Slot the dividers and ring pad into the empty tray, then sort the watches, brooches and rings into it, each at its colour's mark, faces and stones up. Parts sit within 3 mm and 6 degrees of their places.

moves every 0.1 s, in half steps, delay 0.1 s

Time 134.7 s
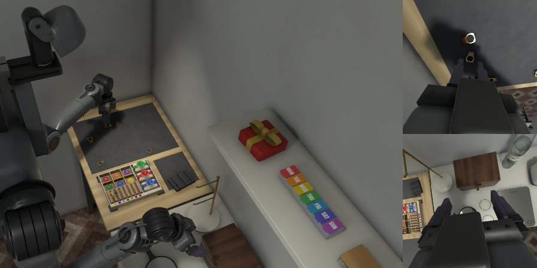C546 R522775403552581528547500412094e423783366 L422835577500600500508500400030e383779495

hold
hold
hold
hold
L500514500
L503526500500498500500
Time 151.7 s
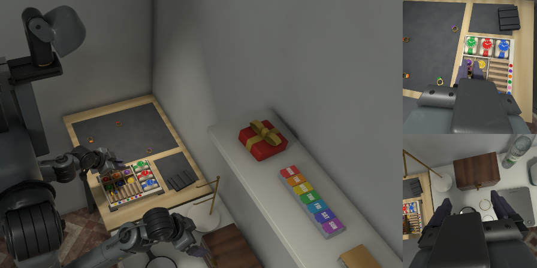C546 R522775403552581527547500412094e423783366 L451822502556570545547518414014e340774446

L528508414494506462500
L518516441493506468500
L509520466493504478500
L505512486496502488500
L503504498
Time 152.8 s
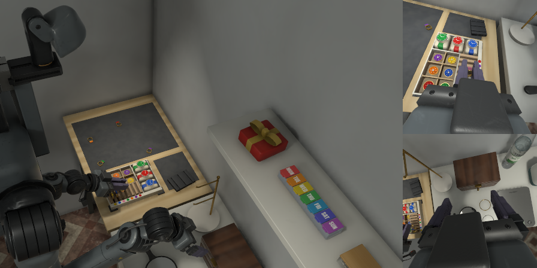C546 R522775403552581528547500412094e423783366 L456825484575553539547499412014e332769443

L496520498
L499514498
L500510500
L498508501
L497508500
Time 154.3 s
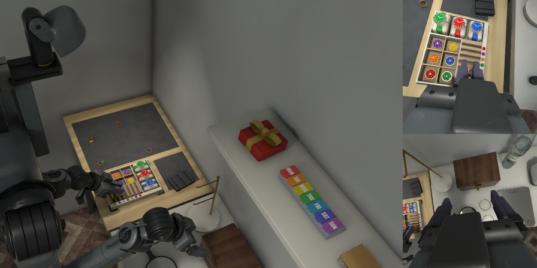C546 R522775403552581528547500412094e423783366 L452831482561573532547500411014e335770441

L503504500498500504510
L501504502500500503507
L501502502
hold
hold
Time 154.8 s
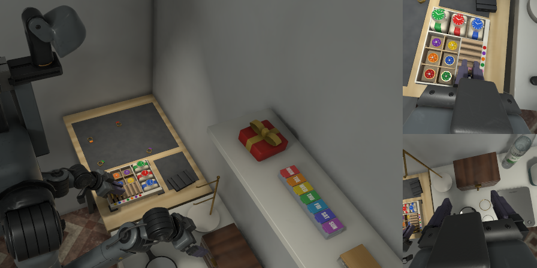C546 R522775403552581528547500412094e423783366 L452832482559574531546500411015e337771441

hold
hold
hold
hold
hold
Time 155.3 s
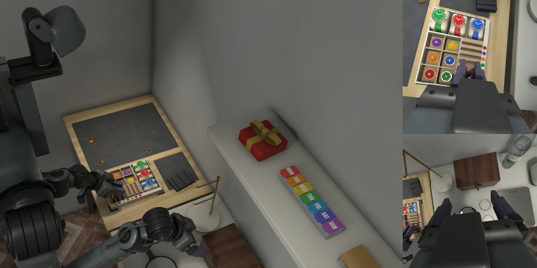C546 R522775403552581528547500412094e423783366 L452832482559574531547500411021e337771441

hold
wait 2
L494488495
L486476495498500501500
L484480505492496506500
L484492522484490512505
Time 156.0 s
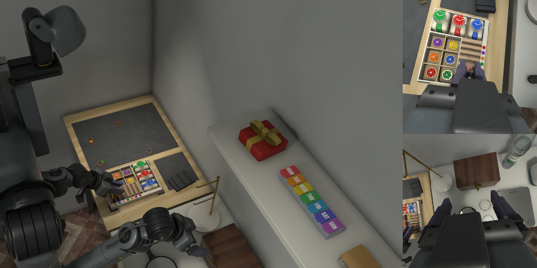C546 R522775403552581528547500412094e423783366 L451829482559575531547500411021e335770440

L478498547479484518500
L466502571475480524500
L456504591470478527500
L448504604470476530500
L446506608471474532500
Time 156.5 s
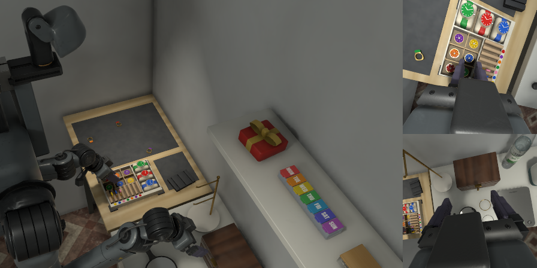C546 R522775403552581528547500412094e423783366 L443829497540589521560492421026e343774442

L447508603474474532500
L453510591477476532500
L459514579481478532500
L471520552486484525500
L482526526490490517500
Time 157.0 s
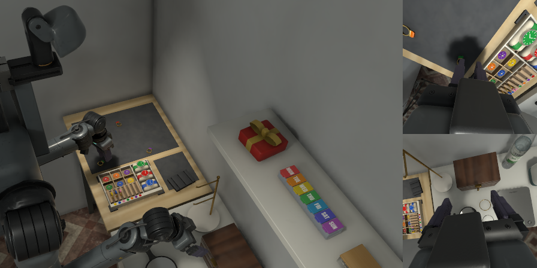C546 R522775403552581528547500412094e423783366 L430831523509600504579496438026e359782461

L492520509494494509500
L498508501498498504500
hold
hold
L500514500500502500500
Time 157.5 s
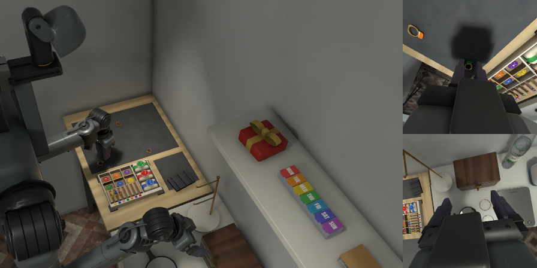C546 R522775403552581528547500412094e423783366 L427835526500600500582500443026e361783467

L500526500500504500500
L502532499
L502530499
L500522500
L501514502502500499485
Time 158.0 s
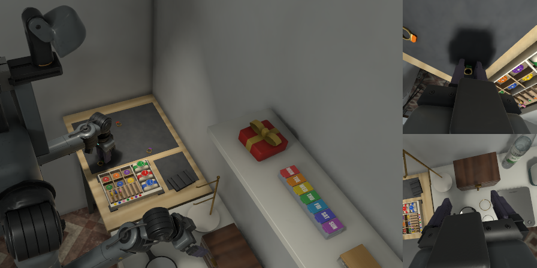C546 R522775403552581528547500412094e423783366 L428841526500600499581500441026e363783465

hold
L500502500
hold
hold
hold
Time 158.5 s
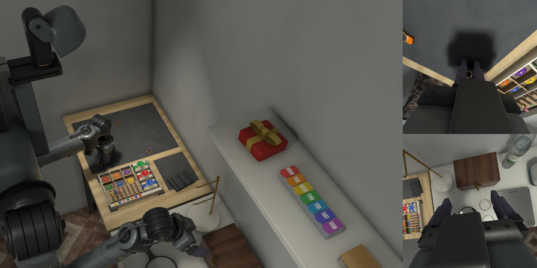C546 R522775403552581528547500412094e423783366 L428843526500600500581500441015e363783464

L500498500
L500488500500500500496
L500478500
L502462499500502500500
L504448495502502496500
L518438477508508487500
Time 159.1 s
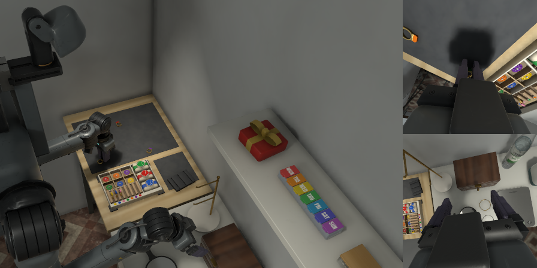C546 R522775403552581528547500412094e423783366 L428838526500600500581500441014e362783466

L537436452513516478500
L558452424520524467500
L573468405527528460500
L580482400533528455500e435472434
L579490405538526451500e433468448
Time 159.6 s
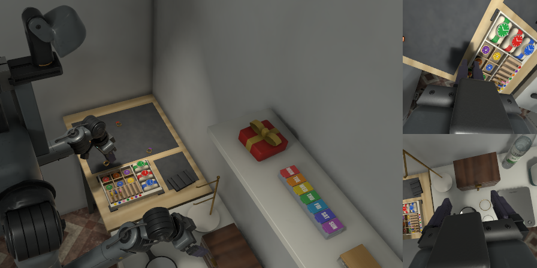C546 R522775403552581528547500412094e423783366 L440824511525596514569492428014e351780455

L572494416538522451500e441466455
L559496425538518454500
L545500443534514459500
L531504462532510466500
L520512477524508475500
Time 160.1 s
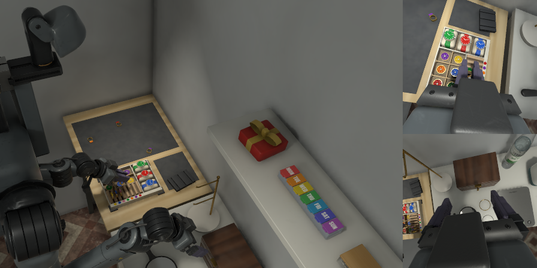C546 R522775403552581527547500412094e423783365 L457823489565568534550495414014e337773446

L512516489515506484500
L503512498508502491500
hold
L500502500500500500500
hold
